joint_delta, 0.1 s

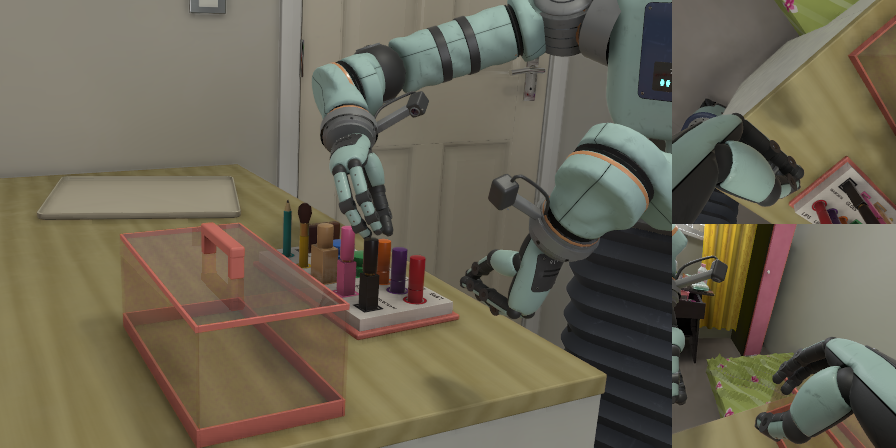R joints 56 53 -48 90 92 -42 35, 592 -123 966, 0 54 -84, 92 33 21, 30, tips 13 17 104, 20 61 105, 5 59 105. L joints 57 12 -22 64 103 -110 151, 543 -32 918, -18 -95 -26, -2 -26 97, 0, tips 10 -34 103, 18 -38 104, 3 -42 105. Torso joints 263. Base. Camera 1196 425 1195, -68 -68 -27, -72 70 4

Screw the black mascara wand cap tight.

R496508516484618451342497t500502500i500498500m500500500 L498502488506505514500500t501497499i501498500m500501499 B500500500
